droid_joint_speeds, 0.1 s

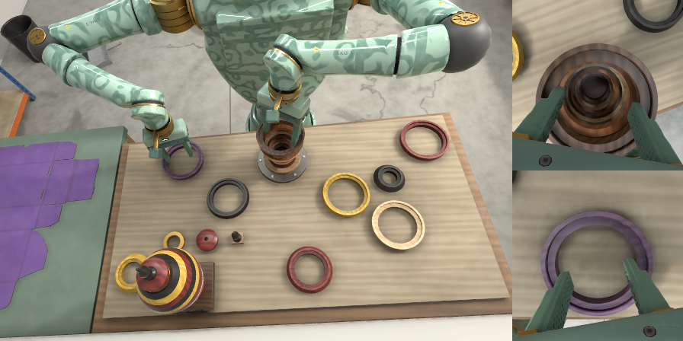R joints 98 81 -109 140 97 -88 77, 329 -308 914, 10 2 -99, 20 -98 0, 55. L joints 112 15 -96 123 115 -93 101, 356 -11 1021, 18 -11 -98, -57 -82 -1, 69. Torso joints 317. Base. Camera 771 -21 1679, -43 -8 -90, 5 99 -11

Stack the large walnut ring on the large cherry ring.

[0.00, 0.00, 0.00, 0.00, 0.00, 0.00, 0.00, 0.50, -0.06, -0.01, -0.05, 0.01, -0.10, 0.03, 0.02, 0.34, 0.000, 0.000, 0.000, 0.00]
